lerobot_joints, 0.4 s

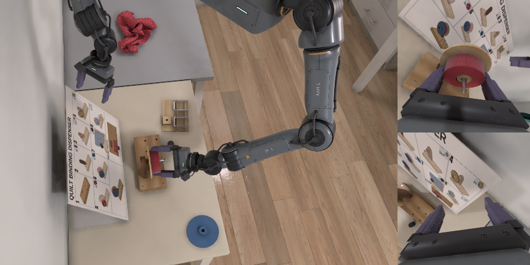R joints 79 57 -114 121 -48 -43 -51, 428 -260 232, 42 -2 -91, 19 -98 11, 94. L joints 22 37 -79 79 9 17 -95, 435 45 108, 49 -81 -32, -45 -55 71, 83. Torso joints 711. Base. Camera 836 432 1299, -43 -25 -87, -63 77 9
{"right_j1.pos": 79.0, "right_j2.pos": 57.0, "right_j3.pos": -114.0, "right_j4.pos": 120.6, "right_j5.pos": -48.2, "right_j6.pos": -42.8, "right_j7.pos": -50.7, "right_grip.pos": 100, "left_j1.pos": 22.3, "left_j2.pos": 36.9, "left_j3.pos": -79.4, "left_j4.pos": 78.8, "left_j5.pos": 9.2, "left_j6.pos": 17.2, "left_j7.pos": -95.2, "left_grip.pos": 88, "t1.pos": 710.9, "forward.pos": 0.0, "left.pos": 0.0, "turn_left.pos": 0.0}

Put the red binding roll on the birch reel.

{"right_j1.pos": 79.0, "right_j2.pos": 57.0, "right_j3.pos": -114.0, "right_j4.pos": 120.6, "right_j5.pos": -48.2, "right_j6.pos": -42.8, "right_j7.pos": -50.6, "right_grip.pos": 100, "left_j1.pos": 22.3, "left_j2.pos": 36.8, "left_j3.pos": -79.3, "left_j4.pos": 78.7, "left_j5.pos": 9.3, "left_j6.pos": 17.3, "left_j7.pos": -95.3, "left_grip.pos": 100, "t1.pos": 710.9, "forward.pos": -0.1, "left.pos": 0.0, "turn_left.pos": 0.0}
